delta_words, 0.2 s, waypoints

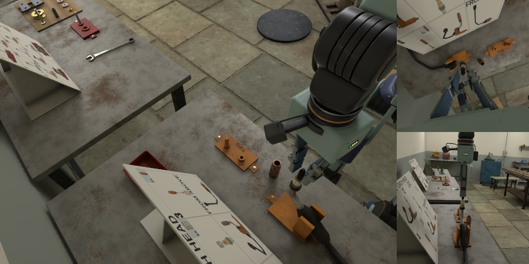R 159 478 235, 2 100 0, -53 1 85, 22. Camera 699, -7 82 57, 100 8 0

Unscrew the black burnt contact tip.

R right 1 down 1 cw 12
